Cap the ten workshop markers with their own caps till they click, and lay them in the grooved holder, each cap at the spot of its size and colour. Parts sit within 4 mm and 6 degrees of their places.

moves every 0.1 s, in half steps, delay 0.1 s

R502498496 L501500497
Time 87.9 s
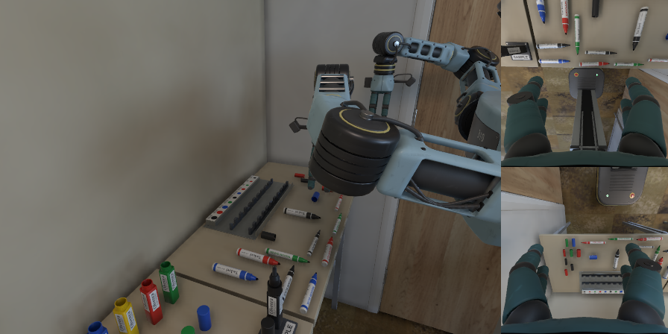C523 R602563494500600500459500409112t519434631i519566631m481566631r481434631e676527500 L543578417500600500540500591111t519566631i519434631m481434631r481566631e533534342

Re504478488
Re511444466
Re516414444
Re513400429 L502498496
Re505398420
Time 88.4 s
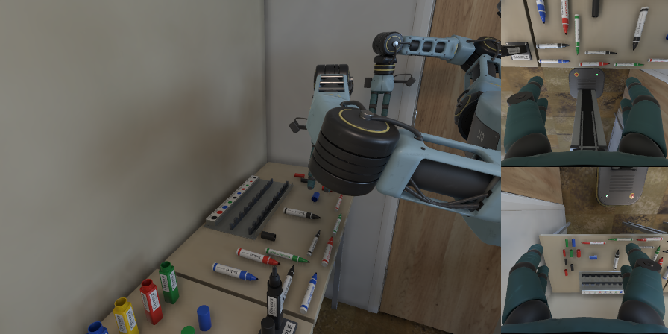C523 R602563494500600500459500409112t519434631i519566631m481566631r481434631e678520496 L543578417500600500540500591111t519566631i519434631m481434631r481566631e533534342

Re494402415
Re487408411
Re476414408
Re476436427
hold
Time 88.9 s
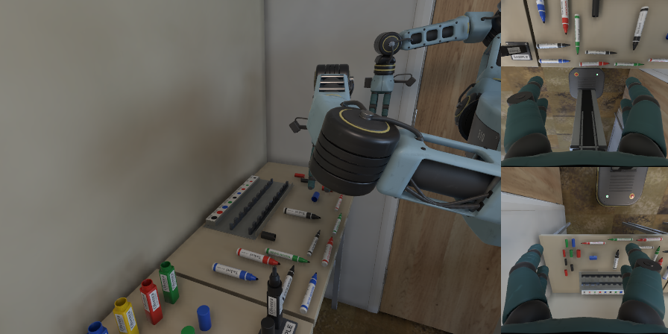C523 R602563494500600500459500409112t519434631i519566631m481566631r481434631e677500479 L543578417500600500541500591111t519566631i519434631m481434631r481566631e533534342

hold
hold
hold
R502500499
hold
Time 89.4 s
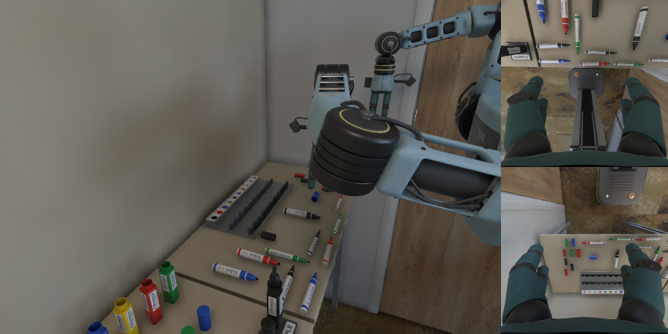C523 R602563494500600500459500409112t519434631i519566631m481566631r481434631e675496474 L543578417500600500540500591111t519566631i519434631m481434631r481566631e533534342

hold
R501502502500498500500
R500508507502494499500e498516526
R499518517501490497500e499530549
R496528527501486497500e498550570
R494540538501484497500e497568586
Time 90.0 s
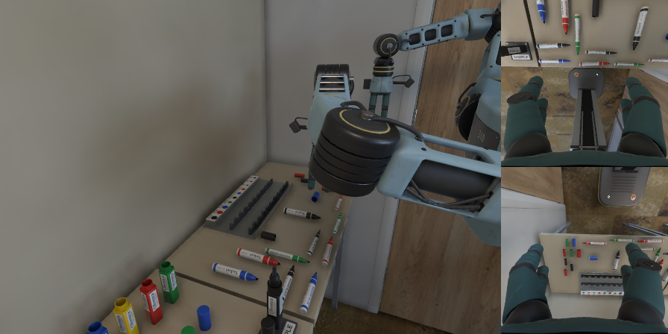C523 R602565496501600500463500407112t519434631i519566631m481566631r481434631e675498477 L543577417500600500540500591111t519566631i519434631m481434631r481566631e533534342

R489552545501482497500e494590597
R483562550502482499500e489612603
R478574553504486502500e486636603
R473586554505490504500e482652593
R469596551505496504500e476668580
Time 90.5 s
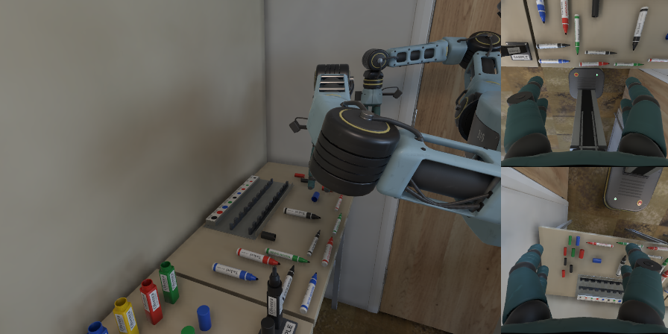C523 R599577506502600500474501404112t519434631i519566631m481566631r481434631e674516496 L543578417500600500540500591111t519566631i519434631m481434631r481566631e533534342

R468604545505502504500e471678562
R469608537503508505500e470680541
R473610528503512505500e472676519
R479606516502516503500e469664501
R484598505500518500500e471648488
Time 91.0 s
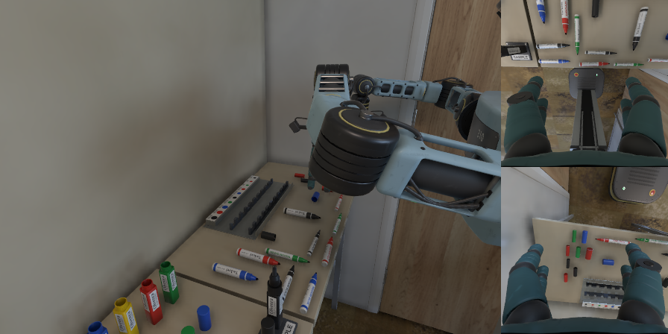C523 R592598515499600501471501404112t519434631i519566631m481566631r481434631e669551508 L543578417500600500540500591111t519566631i519434631m481434631r481566631e533534342

R489588498499518498500e472626480
R494572494499516498500e476602475
R496556493499512498500e483576478
R500536493e489548483
R500518493500504500500
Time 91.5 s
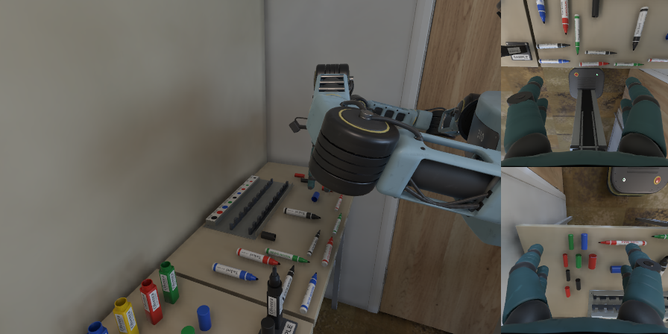C523 R590614515500600500461500408112t519434631i519566631m481566631r481434631e664575505 L543578417500600500540500591111t519566631i519434631m481434631r481566631e533534342

hold
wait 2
R502498499
hold
R502504499t500512500i500488500m500488500r500512500 L500504493500504500500t500488500i500512500m500512500r500488500
R501514497e501496502 L498512489500512500500
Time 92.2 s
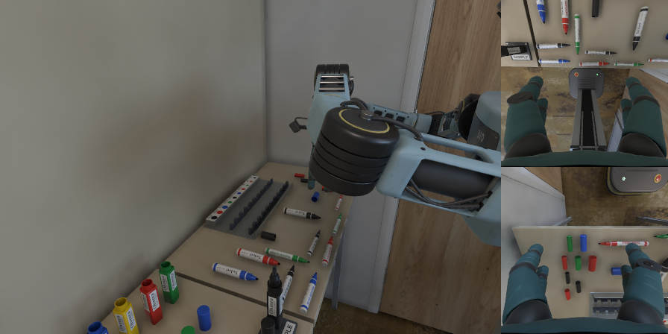C523 R590616515500600500460500408112t519434631i519566631m481566631r481434631e664578503 L543578417500600500541500591111t519566631i519434631m481434631r481566631e533534342

R501536497t500511500i500489500m500489500r500511500e507490503 L491538472500532500500t500489500i500511500m500511500r500489500
R502564496t500510499i500490499m500490499r500510499e509496499 L481572453500562500500t500489499i500510499m500510499r500490499
R503574498t500511500i500489500m500489500r500511500e508506494 L471608430500592500500t500489500i500511500m500511500r500489500
R502566496500502500500t500511500i500489500m500489500r500511500e504514492 L466632415500616500500t500489500i500511500m500511500r500489500
R502542496t500512500i500489500m500489500r500511500 L464646406500628500500t500488500i500512500m500512500r500488500
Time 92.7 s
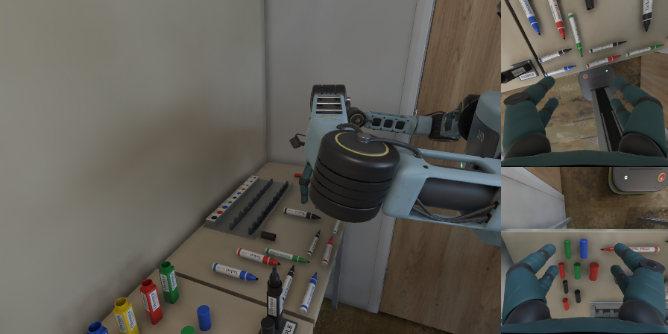C523 R590626515500600500460500408078t519454631i519548631m481548631r481452631e665578503 L540590410500600500570500571077t519546631i519452631m481452631r481548631e532540335

Rt500512500i500489500m500489500r500511500 L465650403500634500500t500488500i500511500m500511500r500489500
Rt500512500i500489500m500489500r500511500 L463650404500632500500t500488500i500511500m500511500r500489500
R502500499t500512500i500489500m500489500r500511500 L466644408500628500500t500488500i500512500m500512500r500488500
Rt500512500i500488500m500488500r500512500 L472622421500608500500t500488500i500512500m500512500r500488500
Rt500505500i500488500m500488500r500512500 L480590441501580502500t500495500i500512500m500512500r500488500
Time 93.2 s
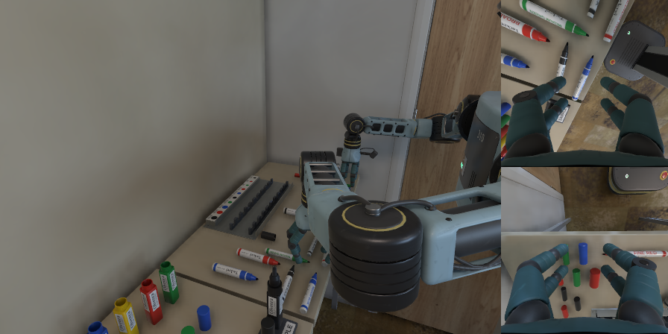C523 R590630515500600500459500409044t519472631i519532632m481532632r481468632e666579503 L532620391500600500599500488043t519528631i519468631m481468631r481532631e534554317

Rt500505500i500494500m500494500r500506500 L487554463501550502500t500495500i500506500m500506500r500494500
Ri500494500m500494500r500506500 Lt500496500i500506500m500506500r500494500
Rt500510497i500487496m500487496r500513496 L497508492500510500500t500495499i500507498m500507498r500493498
Rt500502499i500497499m500497499r500503499 Lt500484494i500524491m500524491r500476491
Rt500499500 Lt500495499i500508498m500508498r500492498
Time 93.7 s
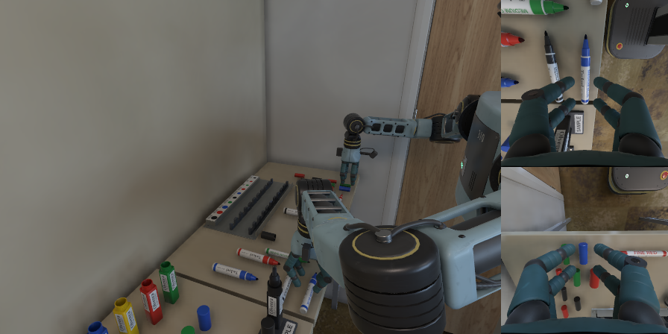C523 R590630515500600500459500409020t519482630i519518630m481518630r481482630e666579503 L530630385500600500592500460023t519519631i519480631m481480631r481520631e536558310

Ri500504501m500504501r500496501 Lt500503502i500496502m500496502r500504502
Lt500509503i500489504m500489504r500511504
hold
R502498496 L503498498t500502500
hold
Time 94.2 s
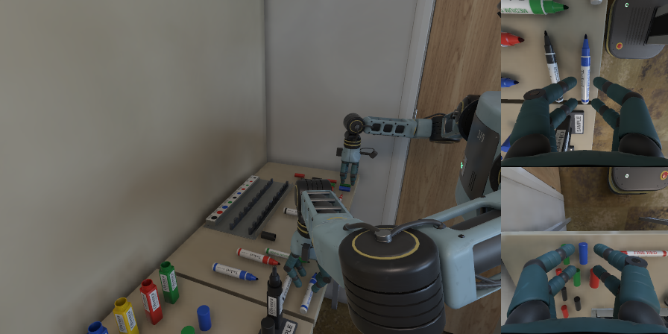C523 R590630515500600500459500409026t519479631i519521631m481521631r481479631e666579503 L530630385500600500592500460022t519520631i519481631m481481631r481519631e536558310

hold
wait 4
R503506498 L502506499
R503516498 L503518498e498498504
R503538498500498500500 L505540497e498508508
R501554497t500504500i500496500m500496500r500504500 L505556497t500495500i500505500m500505500r500495500
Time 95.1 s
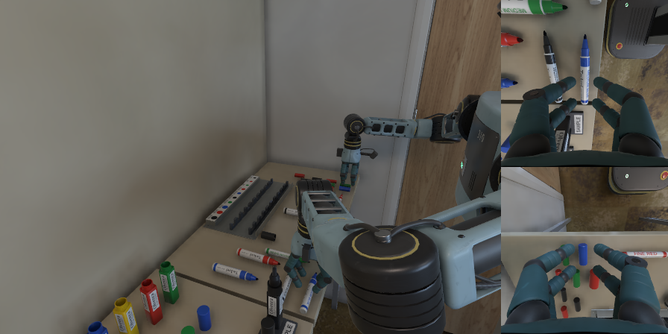C523 R590631514500600500459500409026t519479631i519521631m481521631r481479631e666579502 L530630385500600500592500460023t519520631i519480631m481480631r481520631e536558310

R502554499 L502554496
R502542499t500504500 L502542496t500495500
R504522502t500504500i500496500m500496500r500504500 L501524497t500495500i500505500m500505500r500495500
Rt500504500i500496500m500496500r500504500 Lt500495500i500505500m500505500r500495500
Rt500504500i500496500m500496500r500504500 Lt500499500i500501500m500501500r500499500
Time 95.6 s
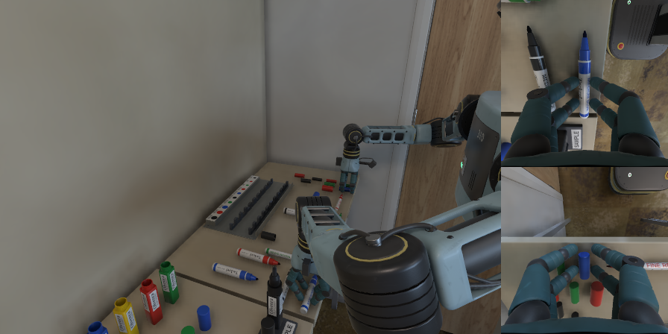C523 R590640515500600499460500408017t519484631i519517631m481517631r481483631e666582501 L531640385500600500592500460013t519514631i519485631m481485631r481515631e536561312

Rt500504500i500496500m500501500r500499500 Lt500484492i500525487m500525487r500476487
Rt500504500i500496500m500501500r500499500 Lt500469479i500544465m500544465r500457466
Rt500504500i500496500 L502500499t500461467i500551444m500551444r500450445
Rt500504500i500496500 L502492499t500463469i500550445m500550445r500451447
Rt500504500i500496500 L502480499t500465471r500452448
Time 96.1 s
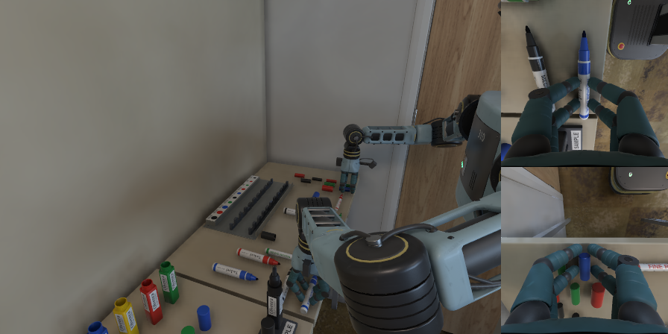C523 R591640515500600500460500408005t519490631i519511631m481517631r481484631e666582501 L531640385500600500592500460007t519510629i519487630m481487630r481511630e536561312

Rt500504500i500496500 L503470493t500474480i500542455m500543454r500458456
Rt500504500i500496500 L501444497t500479486i500540461m500539462r500463464
Rt500501500i500499500m500499500r500501500 L499434503502494496500t500510508i500497503m500497504r500505505
R503498498t500504498i500494497m500493498r500507498 L502444511503490493500t500509508i500498504
R503490498t500507496i500489495m500488496r500512496 L502466521502484489500t500506506i500499503m500498503r500503504
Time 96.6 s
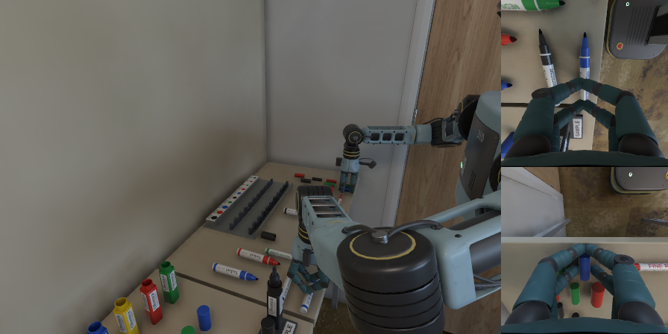C523 R590640515500600500460500408000t519494631i519508631m481517631r481484631e666582501 L531631385500600500592500460000t519503625i519494628m481494628r481504627e536558310

R502478499t500508496i500487494m500486495r500514495 L499482527503480483500t500500502i500502501m500502501r500499502
R499454498 L498490530502476482500t500496500i500504500m500504500r500496500
R501456497 L499494520503482486500t500495500r500496500
L502498511t500484492i500524486m500524486r500476486
Lt500481489i500529482m500529482r500471482
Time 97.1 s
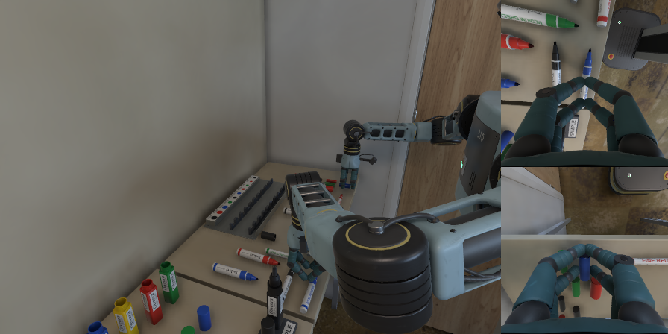C523 R590635515500600500460500408000t519495630i519507631m481515631r481486631e666580502 L530627390510599503596491473000t519507631i519494631m481493631r481507631e535558314

Lt500488493i500520489m500520489r500480489
Ri500489495m500488496r500511496 Lt500496498i500509496m500509496r500491496
Rt500501500i500497499m500496499r500504499 L501500497t500499499i500505497m500504497r500495497
L501500494499504503500t500504500i500498499m500498499r500502499
Rt500501499i500497498 L501502487500510507500t500511500i500489500m500489500r500511500
L502506477497518514500t500514500i500484500m500485500r500516500
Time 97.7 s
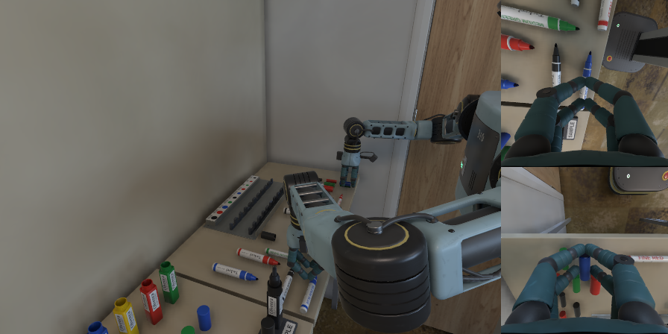C523 R591634515500600500460500408000t519494631i519507631m481515631r481485631e666580502 L531627390511599503596490474000t519508631i519494631m481493631r481506631e535558314

L502512470497524517500
L503514472497522517500r500508500
L503512479496516512500i500497500m500497500
Lt500500501
Lt500499500m500501500r500499500
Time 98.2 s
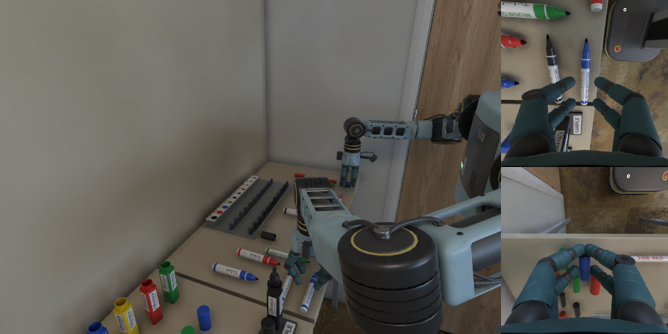C523 R591633515500600500460500408000t519494630i519507630m481515631r481485631e666580502 L531629386501600501592499461026t519521631i519479631m481479631r481521631e536558311

L501500497t500499500
L501500497t500499500i500501500
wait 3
R502488499 L502508499
R502476499 L501518497
R501452497 L501540497
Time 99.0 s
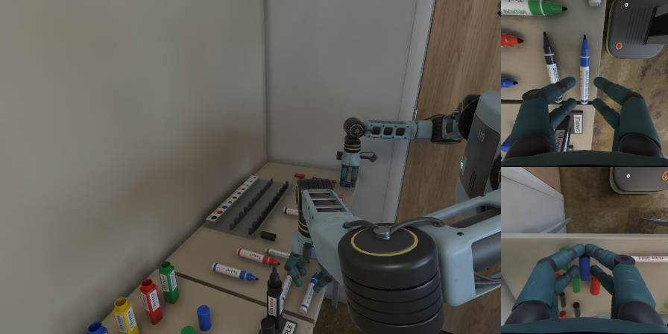C523 R591633515500600500460500408000t519494630i519507630m481515631r481485631e666580502 L531630385500600500592500460024t519520631i519480631m481480631r481520631e536558311

R497434495501496502500 L501556497t500495500i500504500m500504500r500495500
R482434480499484506500 L503556498
R464450464498466511500 L502542496t500495500i500504500m500504500r500495500
R439472440497444517500 L503524498t500495500i500504500m500504500r500495500
R417490421497424524500 Lt500495500i500504500m500504500r500495500
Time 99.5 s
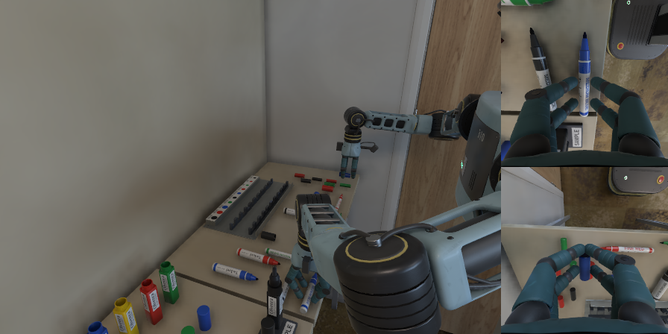C523 R588623513498600499466499406000t519494630i519507630m481515631r481485631e665577504 L531639385500600499592499460016t519516631i519483631m481483631r481516631e536562312

R401498407500412529500 Lt500497500i500501500m500504500r500495500
R395502402503406534500 Lt500492496i500512495m500512495r500488495
R391504400507404536500 Lt500476486i500536478m500536478r500465477
R391504400511404538500 L499500498t500464472i500549454m500549454r500452453
R391504400514406539500 L502490499t500462469i500551446m500550446r500451446
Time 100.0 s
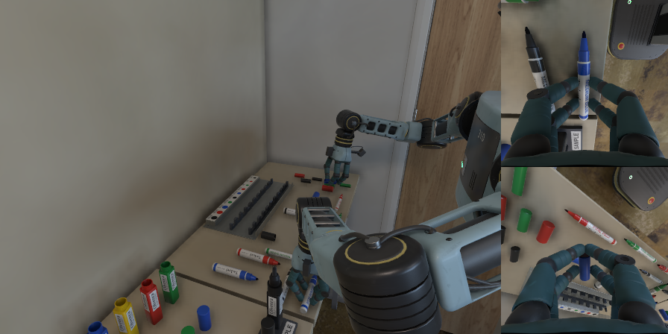C523 R569622495481598494524498403000t519494630i519507630m481515631r481485631e654584502 L531640385500600500592500460009t519512630i519486630m481486631r481512631e536562312

R392504398518408541500 L502478499t500463470i500550446m500550446
R392504398520408542500 L502452499t500464471r500452447
R392504398526410543500i500497499 L499432503502496499500
R392504398530412545500 L494430520503482491500
R392504398534414547500 L488442544505464478500
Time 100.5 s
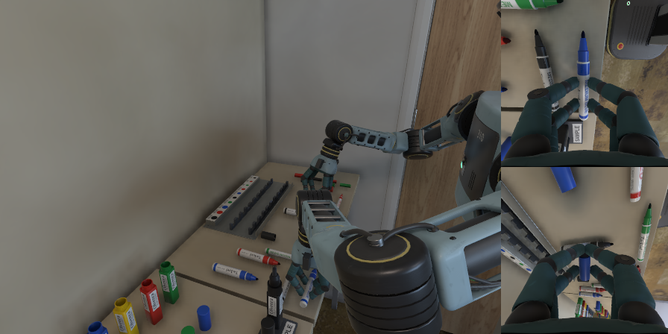C523 R546623475462592486576522438000t519494630i519507630m481515631r481485631e640591498 L531634385500600500592500460007t519510629i519486630m481487630r481510630e536560311

R393504396536416548500 L480460578505438461500
R394506397539418548500 L471472605504420447500
R400506396540426546500 L466480623499410441500
R412504400539434544500 L469484624496414443500
R437502419530452535500 L477488599495434456500
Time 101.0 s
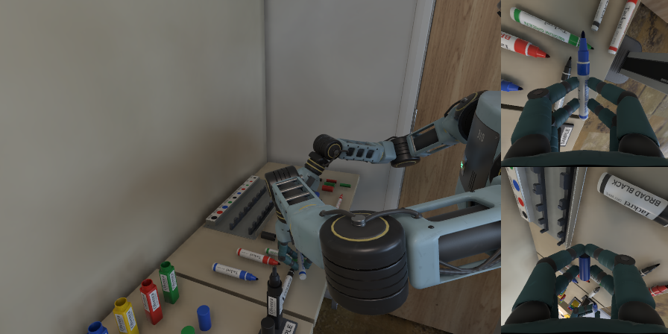C523 R524624454444581481583556497000t519494630i519507630m481515631r481485631e625594490 L526626400525597507597475500007t519510629i519486630m481487630r481510630e533561323

R462500446521468525500 L486492566496458469500
R483502471510484512500 L495494532
L499498513
L502500503500496500500
Lt500465472i500550445m500550445
